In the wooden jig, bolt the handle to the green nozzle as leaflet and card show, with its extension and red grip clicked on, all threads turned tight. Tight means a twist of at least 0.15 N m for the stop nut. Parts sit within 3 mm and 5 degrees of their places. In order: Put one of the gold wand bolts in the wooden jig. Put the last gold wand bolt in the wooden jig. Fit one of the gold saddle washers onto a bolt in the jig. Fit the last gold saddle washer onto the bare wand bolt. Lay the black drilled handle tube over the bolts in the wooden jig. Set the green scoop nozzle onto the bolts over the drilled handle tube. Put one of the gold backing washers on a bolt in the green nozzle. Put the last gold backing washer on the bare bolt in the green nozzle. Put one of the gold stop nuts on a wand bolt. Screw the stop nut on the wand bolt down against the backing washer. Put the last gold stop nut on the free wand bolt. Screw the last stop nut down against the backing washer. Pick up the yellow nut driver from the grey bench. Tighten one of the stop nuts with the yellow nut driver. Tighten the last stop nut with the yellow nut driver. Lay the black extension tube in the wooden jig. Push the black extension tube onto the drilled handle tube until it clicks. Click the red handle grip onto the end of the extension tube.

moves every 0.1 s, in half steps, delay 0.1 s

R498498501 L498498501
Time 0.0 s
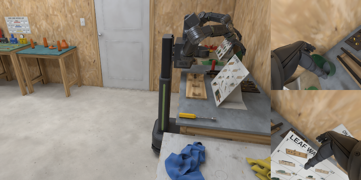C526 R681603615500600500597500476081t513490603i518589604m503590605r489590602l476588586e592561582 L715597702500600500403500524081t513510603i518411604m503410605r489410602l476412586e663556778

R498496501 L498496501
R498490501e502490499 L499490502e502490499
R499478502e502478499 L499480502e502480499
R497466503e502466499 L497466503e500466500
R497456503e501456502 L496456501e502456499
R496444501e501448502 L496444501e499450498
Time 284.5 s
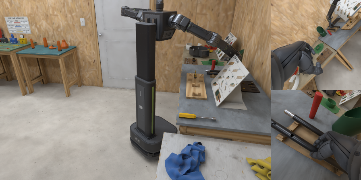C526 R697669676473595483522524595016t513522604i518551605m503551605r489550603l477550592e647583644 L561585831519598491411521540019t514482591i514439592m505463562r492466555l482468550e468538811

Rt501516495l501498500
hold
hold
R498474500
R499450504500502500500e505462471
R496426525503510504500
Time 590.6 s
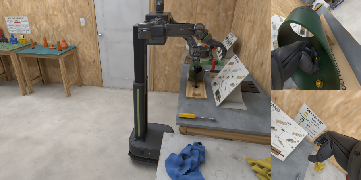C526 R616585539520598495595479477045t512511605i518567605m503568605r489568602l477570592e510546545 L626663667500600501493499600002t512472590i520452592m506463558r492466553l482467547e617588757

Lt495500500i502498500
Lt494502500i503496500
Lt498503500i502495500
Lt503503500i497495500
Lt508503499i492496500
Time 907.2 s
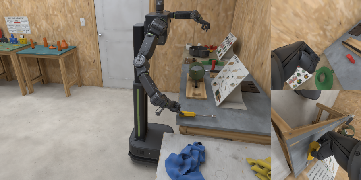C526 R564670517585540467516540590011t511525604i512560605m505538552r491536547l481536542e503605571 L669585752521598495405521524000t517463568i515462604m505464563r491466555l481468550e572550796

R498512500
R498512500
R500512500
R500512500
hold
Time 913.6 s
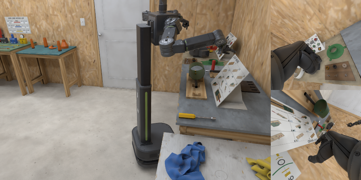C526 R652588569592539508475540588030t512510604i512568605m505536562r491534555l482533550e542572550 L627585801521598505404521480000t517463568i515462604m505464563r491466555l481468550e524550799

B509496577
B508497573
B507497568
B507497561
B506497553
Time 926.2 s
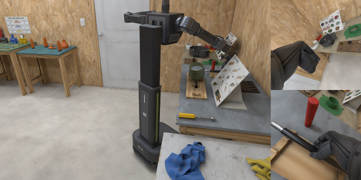C526 R698669694471592475521531593016t513522605i518550605m503549605r489550602l476549592e656591640 L573585826517598513421521443000t517463568i515462604m505464563r491466555l481468550e477551780

R499480496e483524493
R497454497
R485428498503510503500
R469410498502522509500
R449406497505534514500
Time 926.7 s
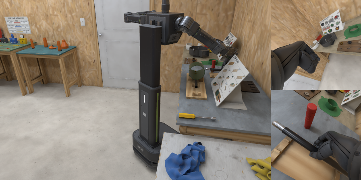C526 R697664694470592476523531592016t513522605i518550605m503549605r489549602l476548592e653595635 L573585826517598513421521443000t517463568i515462604m505464563r491466555l481468550e477551780

R434406498503540519500
R422408500503542519500t499516495e499474421
R415408501500542521500e503464428
R412408501500542521500e502462434
R409406498499542523500e505454439
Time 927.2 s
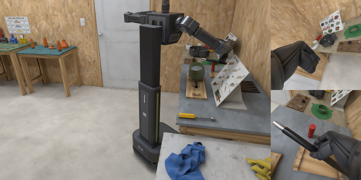C526 R684644695456589488544533584015t513522605i518550605m503549605r489549602l476548592e653591617 L573585826517598513421521443000t517463568i515462604m505464563r491466555l481468550e477550780

R409406485497540521500e503448438
R410408471495540521500e498446435
R415418447493538519500e487442423
R424428423493536519500
R439444399492534518500t498516496r501499500
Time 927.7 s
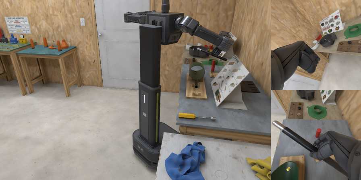C526 R665624691444583502562541566016t513522605i518550605m503549605r489549602l476548592e652580602 L573585826517598513421521443000t517463568i515462604m505464563r491466555l481468550e477550780

R453460381492534518500
R468474371491534516500
R479486366489532515500
R489496365488530513500
R495502365488530511500
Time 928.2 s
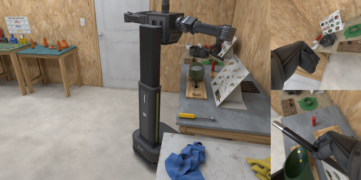C526 R655616668437577513572552546016t512522605i518550605m503549605r490549602l476548592e642557580 L573585825517598513421521443000t517463568i515462604m505464563r491466555l481468550e477550780

R500508365488528508500e431380465
R500512365487528506500
R496516364488526505500
R489518365487526504500
R481520367489524502500
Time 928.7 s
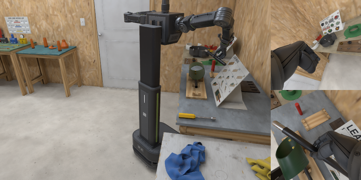C526 R654618639436574520576559526016t512522605i518550605m503549605r490549602l476548592e627532573 L573585826517598513421521443000t517463568i515462604m505464563r491466555l481468550e477550780

R475524370487522501500
R465528373487522498500
R456530376486520496500
R447534381488520495500
R438538386489518494500t498516495m501496499l502498499
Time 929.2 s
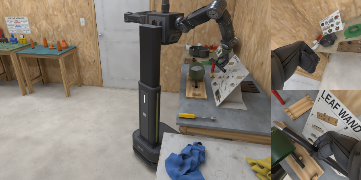C526 R649624612440576525579561508016t512522605i518550605m503549605r490549602l476548592e616521571 L573585825517598513421521443000t517463568i515462604m505464563r491466555l481468550e477550780

R429540394488518492500
R422542401489518491500
R413544409488516489500
R408548416489514488500l501499500
R404548420488514487500
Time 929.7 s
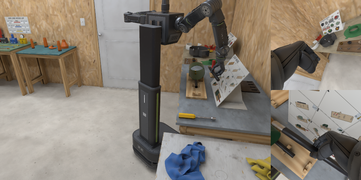C526 R634633590448581527583556492015t512522605i518550605m504549605r490549602l477548592e607518570 L573585825517598513421521443000t517463568i515462604m505464563r491466555l481468550e477550780

R401548422488512484500
R401548422488512484500
R402548424490512482500
R418542439491508487500e467536481
R443530460493506490500e499526490
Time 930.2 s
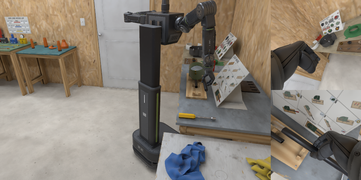C526 R614645573461589524587544480016t512522605i518550605m504550606r490550602l477549592e598523566 L573585825517598513421521443000t517463568i515462604m505464563r491466555l481468550e477550780

R466520477495502494500
R481514485496502496500
R491510481493500495500e542512502
R498506477493498495500e636528523
R482516486496500496500e690568539
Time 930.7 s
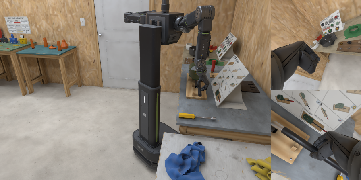C526 R605650567467592522589538476016t512522605i518550605m504550606r490550602l477549592e599528564 L573585825517598513421521443000t517463568i515462604m505464563r491466555l481468550e477550780

R470524497500504497500e658588536
R467530500503506497500e588586521
R476538500500504497500e548578511
R486548505e539584513
R490542507t500516495l500498499e528564510
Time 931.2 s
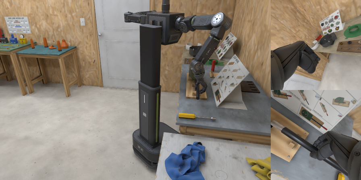C526 R602655564470593521590535474016t512522605i518550605m504550606r490550602l477549592e626542569 L574585825517598513421521443000t517463568i515462604m505464563r491466555l481468550e477550780

hold
R500508503
hold
hold
hold
